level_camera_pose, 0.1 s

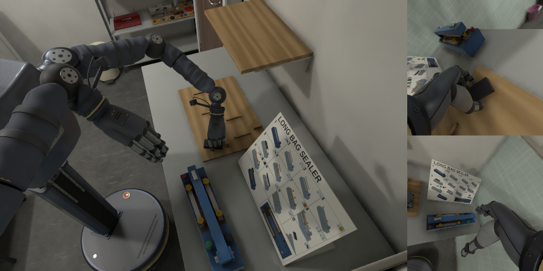R -192 493 348, 0 100 0, 95 0 -30, 96, tips 15 -12 123, 21 106 124, 4 106 125, -13 107 122, -28 104 102. L -28 906 627, 0 100 0, 12 0 99, 30, tips 15 -16 124, 15 -77 125, 7 -44 74, -10 -40 66, -21 -39 59. Camera 931, -6 80 60, 100 8 0
R452623337500600500595500470096t500500500i500500500m500500500r500500500l500500500 L493726407500600500512500599030t500500500i500500500m500500500r500500500l500500500

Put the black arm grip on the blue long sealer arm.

L493726407500600500512500599024t500496500i500504500r500500499
